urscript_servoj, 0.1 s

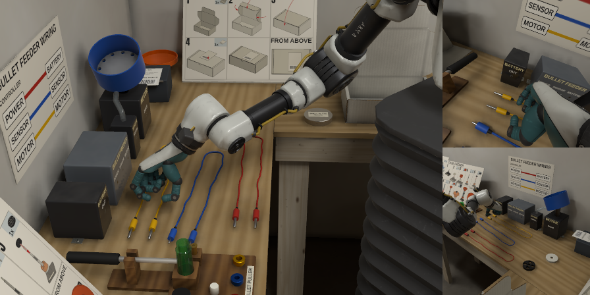R joints -11 37 97 13 -50 67, 426 -452 45, 24 24 -94, 69 -73 -1, 12, tips 17 28 106, 17 66 107, 6 43 74, -10 40 66, -21 39 60. Torso joints 426. Base. Camera 883 451 809, -49 -69 -53, -80 59 -4
servoj([-0.1873, 0.6371, 1.7012, 0.2266, -0.8640, 1.1703])
rq_move(222)
set_thumb([0.017, 0.028, 0.106])
set_index([0.017, 0.066, 0.107])
set_middle([0.006, 0.043, 0.074])
set_ring([-0.010, 0.040, 0.066])
set_little([-0.021, 0.039, 0.060])
set_torso([0.426])
set_base([0.000, 0.000, 0.0000])

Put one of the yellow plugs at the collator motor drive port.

servoj([-0.1600, 0.5978, 1.6203, 0.2693, -0.7758, 1.0305])
rq_move(221)
set_index([0.017, 0.067, 0.108])
set_little([-0.021, 0.040, 0.059])
set_base([0.000, 0.000, 0.0001])
